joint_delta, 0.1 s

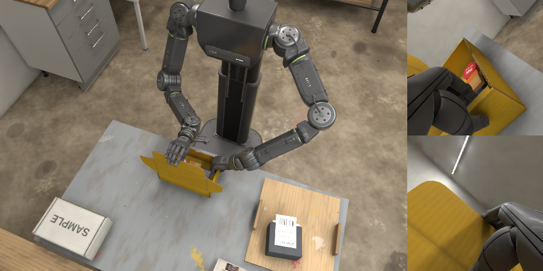R joints 24 10 -48 93 -79 -41 91, 609 5 1110, 94 10 -33, 33 5 94, 81, tips 12 -11 103, 18 91 104, 3 89 105, -10 90 102, -24 87 86. L joints 66 47 -101 92 116 -29 -73, 478 115 918, 14 -13 -98, -3 99 -14, 4, tips 13 -27 104, 18 -43 105, 4 -44 104, -10 -45 101, -23 -46 92. Torso joints 856. Base. Camera 1016 302 2109, -48 -22 -85, -40 91 -1

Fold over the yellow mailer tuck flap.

R512507466448367462643499t500500500i500498501m500500500r500500500l500500500 L495498502495504499495496t503473487i497516492m500507496r500504498l500502499 B500500500
